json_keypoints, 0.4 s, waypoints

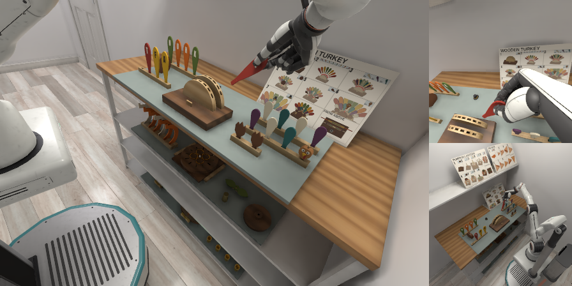R 743 -175 1117, -16 65 -74, 99 8 -15, 1, tips 21 55 177, 29 78 178, 6 76 177, -14 57 94, -31 56 85. Base. Camera 219 -557 1297, 54 54 -65, 77 -62 12
{"arm": {"points": [762.1, -252.9, 1205.9, 732.7, -175.6, 1118.4, 753.1, -174.1, 1115.4], "thumb": [21.4, 55.0, 176.8], "index": [28.8, 77.6, 178.2], "middle": [6.1, 76.3, 177.0], "ring": [-14.0, 57.3, 94.0], "little": [-30.6, 55.6, 84.9]}, "base": [0.0, 0.0, 0.000]}

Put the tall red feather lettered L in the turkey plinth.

{"arm": {"points": [737.3, -294.8, 1157.0, 718.6, -202.5, 1082.0, 738.9, -200.0, 1082.8], "thumb": [21.4, 69.0, 172.1], "index": [28.9, 68.3, 174.9], "middle": [6.1, 69.6, 174.7], "ring": [-14.1, 57.3, 94.2], "little": [-30.4, 55.7, 85.0]}}
